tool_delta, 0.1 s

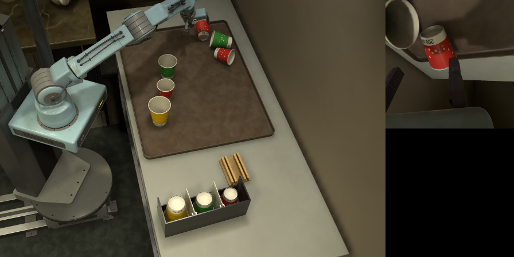R 72 1398 1577, 25 93 25, -96 27 -4, 70. Base. Camera 2335, 4 82 58, 100 -5 0

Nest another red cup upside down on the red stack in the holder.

R495500512500500500500 B500500500
